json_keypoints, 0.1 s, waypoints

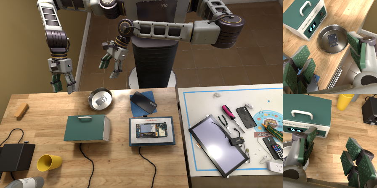R 517 -481 218, 69 -11 -71, -16 -99 -1, 60. L 422 -266 215, 48 -52 -71, -73 -68 1, 75. Camera 830 -78 822, -40 -4 -91, 3 100 -5
{"right": {"points": [433.8, -468.2, 303.7, 523.3, -441.7, 218.3, 510.4, -520.7, 217.8]}, "left": {"points": [365.1, -203.5, 299.5, 387.4, -298.9, 215.3, 457.0, -233.8, 213.9]}}

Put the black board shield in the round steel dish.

{"done": true}
